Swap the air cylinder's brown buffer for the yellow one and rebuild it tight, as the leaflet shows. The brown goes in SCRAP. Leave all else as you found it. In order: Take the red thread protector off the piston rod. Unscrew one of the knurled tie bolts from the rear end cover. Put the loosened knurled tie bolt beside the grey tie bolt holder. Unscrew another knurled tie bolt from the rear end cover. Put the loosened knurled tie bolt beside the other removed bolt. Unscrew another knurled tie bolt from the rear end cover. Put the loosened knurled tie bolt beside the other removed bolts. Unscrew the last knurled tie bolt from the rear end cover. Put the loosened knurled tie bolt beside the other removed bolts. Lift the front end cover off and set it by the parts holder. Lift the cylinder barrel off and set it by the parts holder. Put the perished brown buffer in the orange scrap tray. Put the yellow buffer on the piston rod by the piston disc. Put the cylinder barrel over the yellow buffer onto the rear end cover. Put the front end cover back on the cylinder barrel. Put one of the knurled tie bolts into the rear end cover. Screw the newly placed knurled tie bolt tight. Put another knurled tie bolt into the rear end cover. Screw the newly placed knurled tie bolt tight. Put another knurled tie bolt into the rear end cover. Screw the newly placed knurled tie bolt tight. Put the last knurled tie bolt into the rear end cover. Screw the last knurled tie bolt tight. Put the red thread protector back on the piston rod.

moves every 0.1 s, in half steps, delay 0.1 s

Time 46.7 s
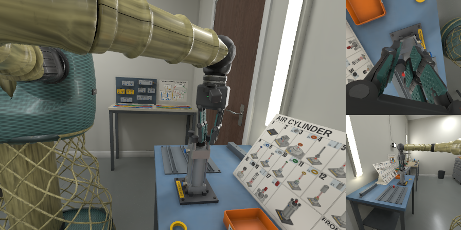C513 R528540359500600500411500546019e439484279

R507496501500458500500
R513496500500416500500
R514496501500402500500
R515498504502402501500
R515498507502400501500e511502506
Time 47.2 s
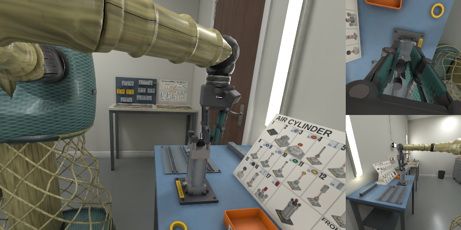C513 R530540359500600500401500489019e440483280

R513496510500400500500e512504507
R511496511501398498500e512504507
R509498515503398500500e512500507
R508496516500398500500e512498507
R504496518500398500500e509502505
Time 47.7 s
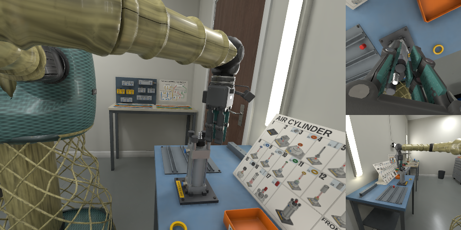C513 R534540361500600500452500412019e444484282

R501496518502398501500
R498496519502396501500
R494496518502396501500
R492496517502402501500
R494498511502432501500
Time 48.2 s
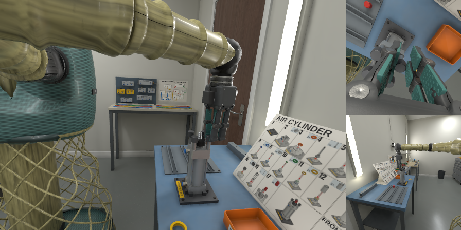C513 R534540365500600499546499411019e446483284

R495498506502462501510
R498498503502484501506
hold
hold
R500498500500512500500e500506500
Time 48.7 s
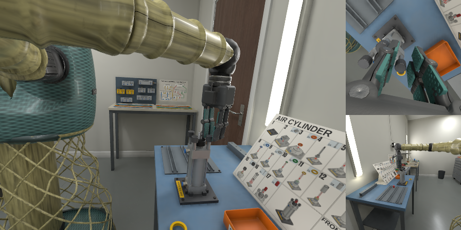C513 R533539366500600500567500426026e447483284

R502498494500550500500
R507500488500588500500
R507498485500604500500
R501498486500606500500e492506494
R497498488498606499500
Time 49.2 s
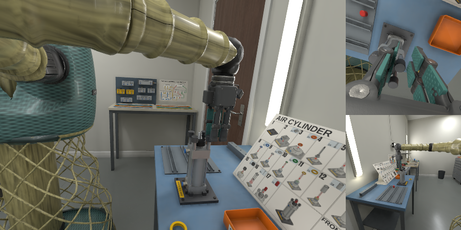C513 R534539363500600501508501400026e446483284

R496500486498604499500
R493500487500602500500
R490500490500602500500
R488498493500602500500e488504493
R485498493500602500500e488508493
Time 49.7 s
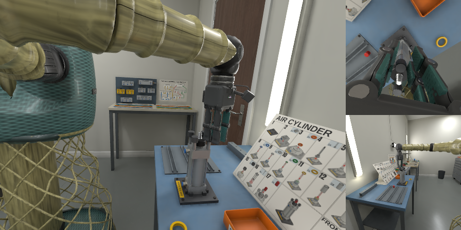C513 R533539360500600500422500438026e443483281

R484498495499602502500
R486498499500600500500
R485500503500600500500
R486500504500586500500
R490498503500556500500
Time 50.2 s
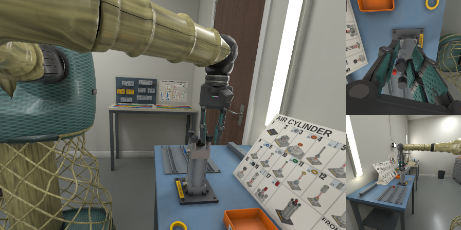C513 R529539359500600500404500527026e439484280

R496498502500528500486
hold
hold
hold
R503500500499482502500
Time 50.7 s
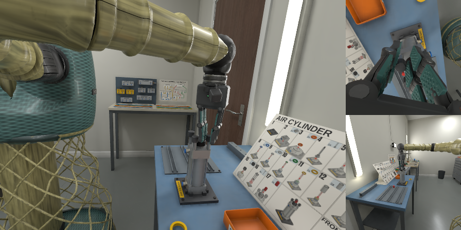C513 R528539359501600500411500545019e439483279

R508500499499442502500e508506503
R513500500500412500500
R514500501500404500500
R515500504500404500500
R514500508500400500500
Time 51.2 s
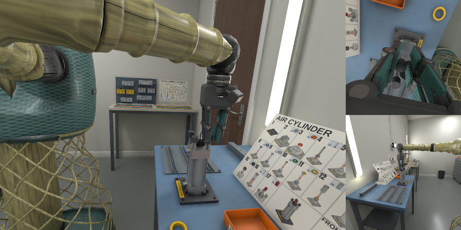C513 R531539359500600500402500481019e440484280

R513500510500400500500e514502508
R510500513500398500500e515504510
R509500515500398500500e515502510
R508500516500398500500e515500510
R504500518500398500500e512502507
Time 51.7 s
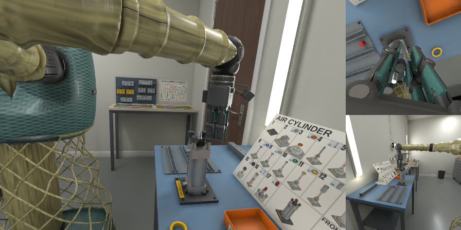C513 R534539361500600500459500409019e444483282

R501500518500398500500e511504506
R496500518500396500500
R494500518500394500500
R493500515500412500500
R495500509500444500500
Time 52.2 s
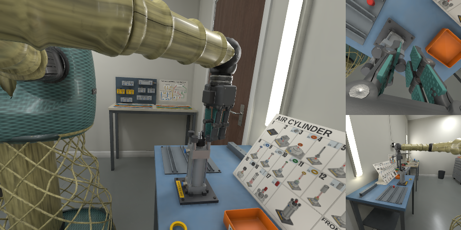C513 R534539366500600500552500415019e446483284

R496500505502474501510
R499500502500492500506
hold
R499498502500500500500
hold
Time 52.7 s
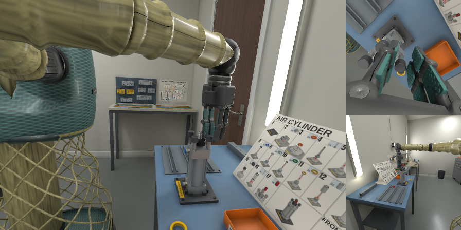C513 R533539366500600500567500426026e447483284

hold
hold
R504500495500546500500
R506500489500590500500e497506498
R504498485500604500500
R502498484500604500500
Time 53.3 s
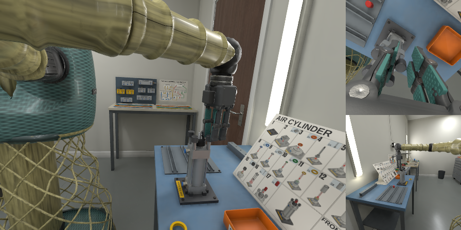C513 R534539365500600500530500405026e446484284

R500498487500602500500
R496500489500602500500
R493498489500602500500e489502494
R490498487499602502500e488504493
R489500489499602502500e488504493
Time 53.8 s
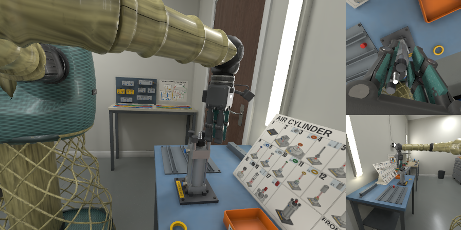C513 R533539361500600501438500422026e443483282

R487498494500602500500e486500492
R484498498500602500500e486500492
R484498498500600500500e489500494
R484500500499598502500e492506494
R486500504499590502500
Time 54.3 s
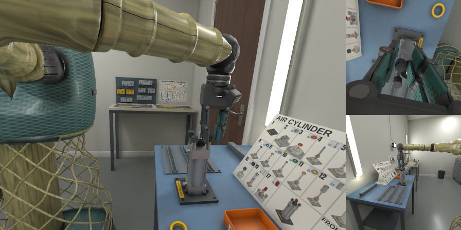C513 R529539359500600501400500506026e440484280

R490502503500562500500
R495500503498532499486
R498496503500512500500
hold
R499498502500500500500
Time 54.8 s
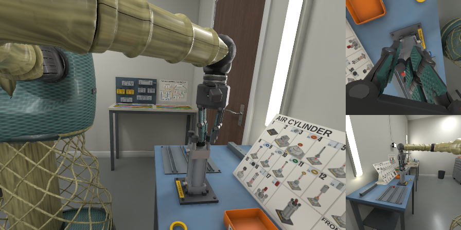C513 R528539359500600500411500545020e439484279

R502498501500488500500
R507498501500450500500
R511498499500418500500
R514498501500404500500
R515498504500402500500
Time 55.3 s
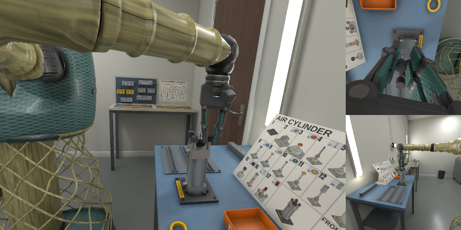C513 R530539359500600500400500504019e440484280

R512498507500402500500e512504507
R513498510500400500500e512504507
R511498511500398500500e514502508
R509498515500398500500e512500507
R506498515500398500500e512500507
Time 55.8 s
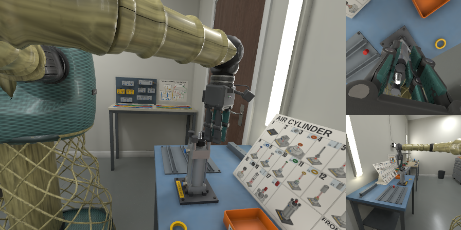C513 R533539361500600500439500421019e443484282

R504498518500398500500e511502506
R501498518500396500500
R496498518502396501500
R494498518502396501500
R493498515500408500500
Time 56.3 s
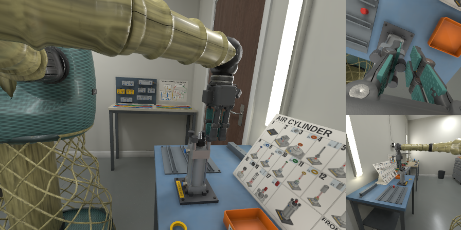C513 R534539365500600500532500405019e446483284

R494498511500438500500
R495498506502470501510
R498498503502488501506
hold
hold
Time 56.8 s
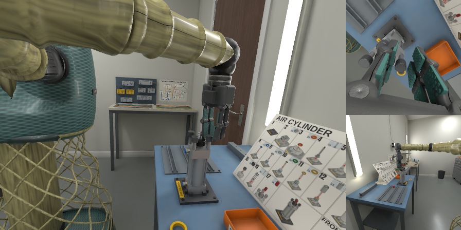C513 R533539366500600500567500426025e446483284

R500500500500518500500
R505500494500560500500e500504500
R507500488500592500500e497506498
R504500485498602499500e492506494
R501498486498604499500
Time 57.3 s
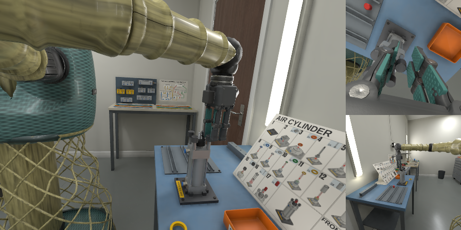C513 R534539364500600500525501403026e446484284

R498498486500604500500
R496498486500602500500
R491498488500600500500
R490498490500602500500
R487500490500602500500e488506493
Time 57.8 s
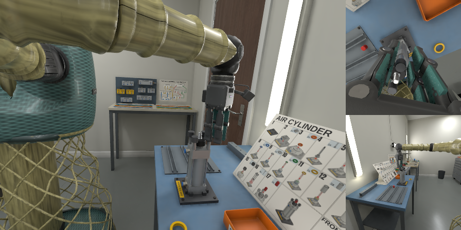C513 R533539360500600500434501425026e443483282

R485500493499602502500e488506493
R485500496499602502500e489502494
R486496502500600500500e491500495
R485498503500598500500e491500495
R486498504500582500500e494504495
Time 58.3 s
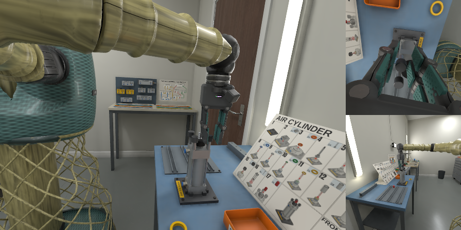C513 R529539359500600500401500512026e440484280

R490498503500552500500e497502498
R496502502500526500486
R499502502
hold
hold
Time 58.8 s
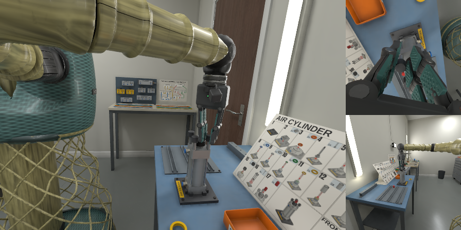C513 R528539359500600500411500545019e439484279

hold
hold
R506498499500460500500
R511498499500418500500
R514498501500404500500
R515498504500402500500
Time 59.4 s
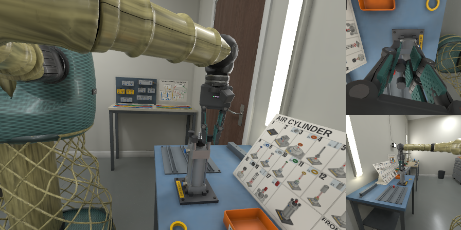C513 R529539359500600500400500507019e439484279

R513498506500402500500e514502508
R513498510500400500500e514504508
R511498511500398500500e514500508
R509498515500398500500e515498510
R508498516500398500500e514498508
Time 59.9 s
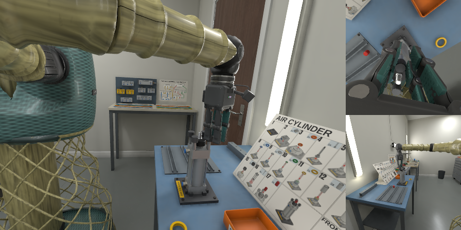C513 R533539361500600500444500417019e444483282

R505498517500398500500e512502507
R501498518500398500500e508504503
R498498519500396500500
R494498518500396500500
R493498515500402500500
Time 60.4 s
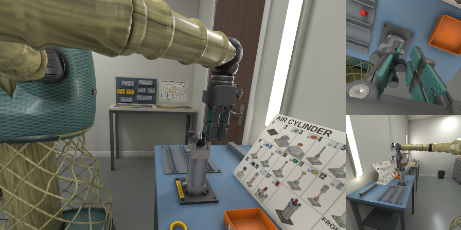C513 R534539365500600500528500404019e446484284

R494498511502432501500
R495498506502464501510
R498498503500484500506
hold
hold
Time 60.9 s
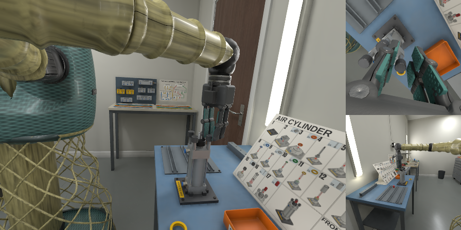C513 R533539366500600500567500426026e447483284

R500500500502512501500
R504500495500550500500e500504500
R507498488500588500500
R505498484500604500500
R501498486500606500500e492504494
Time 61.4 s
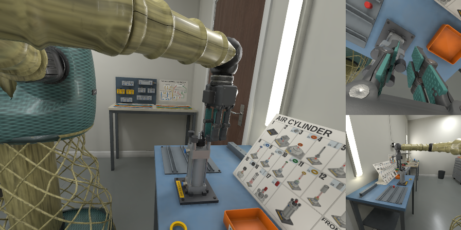C513 R534539364500600500528500404026e446483284

R497498488500606500500
R496500486500604500500
R493500487498602499500
R490498490498602499500
R488498493500602500500e488504493
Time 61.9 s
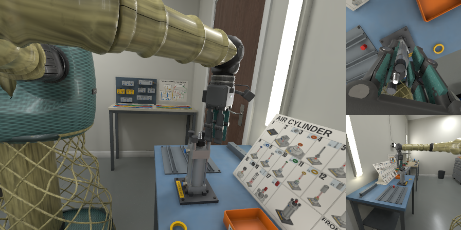C513 R533539360500600500435500424026e443483282

R487498494500602500500e488506493
R485500496499600502500e488502493
R486498499500600500500e491498495
R483498502500600500500e489500494
R485498503500586500500e492500497
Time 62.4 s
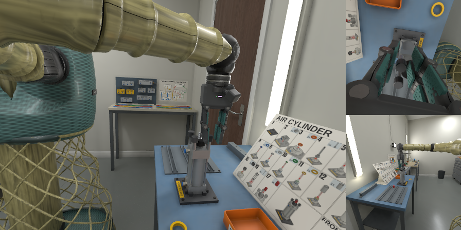C513 R530539359500600500401500510026e440484280

R490500503500554500500e495506496
R498498503500528500486e500500500
hold
hold
hold
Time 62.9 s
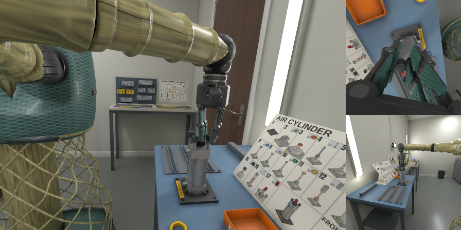C513 R528539359500600500411500545020e439484279

R503500500500482500500
R508500499500442500500
R513500500499412502500
R513500503499404502500
R513500506500404500500e512502507
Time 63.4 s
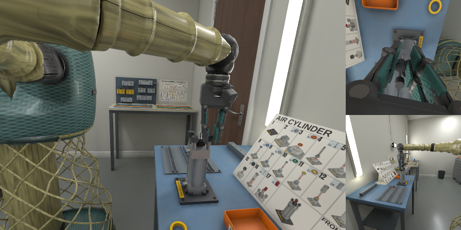C513 R530539359500600500400500499019e440483280

R514500508500402500500e513508506
R513500510500400500500
R510500513500396500500
R509500515500398500500
R506500515502400501500
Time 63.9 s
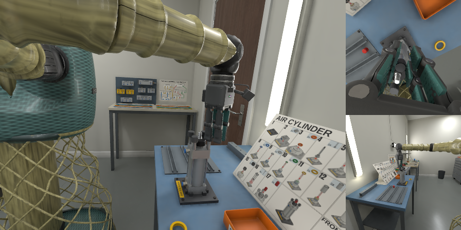C513 R533539361500600500443500418019e443483282

R502500517500398500500e511502509
R501500518500398500500e511508506
R496500518500396500500
R494500518500394500500
R493500515500412500500
